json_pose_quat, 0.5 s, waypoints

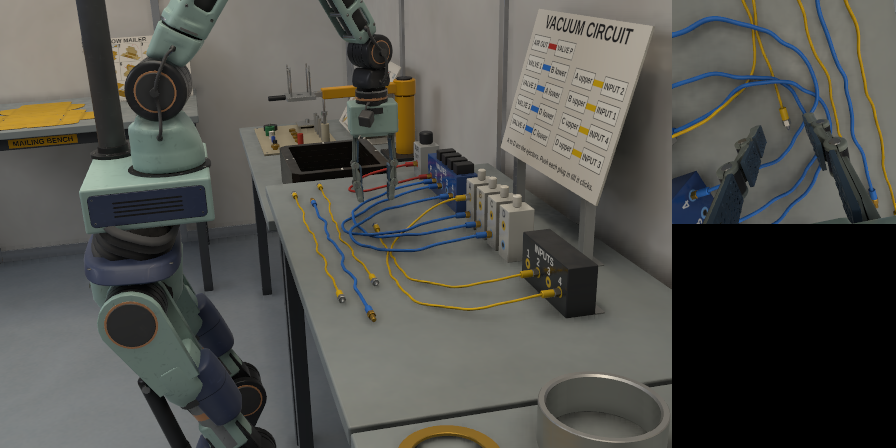R 430 72 91, 0 0 -100, -99 10 0, 50. Base. Camera 92 -1393 564, 16 93 -34, 98 -19 -5
{"arm": {"position": [0.430, 0.072, 0.091], "rotation": [0.001, -0.669, 0.743, -0.001], "gripper": 0.050}, "base": [0.000, 0.000, 0.000]}

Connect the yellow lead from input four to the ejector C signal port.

{"arm": {"position": [0.434, 0.068, 0.021], "rotation": [0.002, -0.673, 0.740, -0.001], "gripper": 0.023}}
